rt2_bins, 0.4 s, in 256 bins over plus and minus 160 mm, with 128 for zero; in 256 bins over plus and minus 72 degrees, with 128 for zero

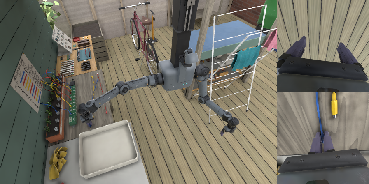R 286 -890 814, 6 -5 -100, -12 99 -5, 11. L 494 392 442, 0 0 -100, 0 100 0, 94. Base. Camera 1092 -520 1976, -67 7 -74, 20 98 -9

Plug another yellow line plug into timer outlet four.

0 128 128 128 128 128 128 183 128 128 128 128 128 128 0 128 128 128
